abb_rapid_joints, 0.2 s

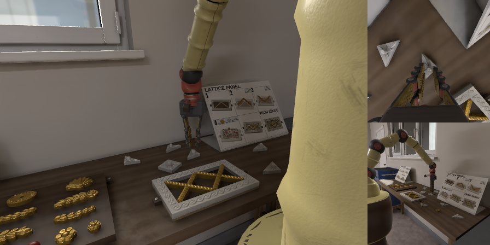R joints 3 24 29 82 0 44 31, 651 -31 856, 1 0 -100, -56 -83 0, 19. Torso joints 160. Base. Camera -51 256 1160, 91 -32 -27, -35 -94 -5
MoveAbsJ [3.0,23.7,28.7,82.5,0.2,44.4,31.1], vmax, fine, tool0;
g_MoveTo 19.4;
Set_torso [160.0];
Set_base [0.0,0.0,0.0];

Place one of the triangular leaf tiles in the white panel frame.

MoveAbsJ [3.0,24.5,29.3,82.3,0.1,43.2,31.1], vmax, fine, tool0;
g_MoveTo 28.4;
Set_base [0.1,0.1,0.0];
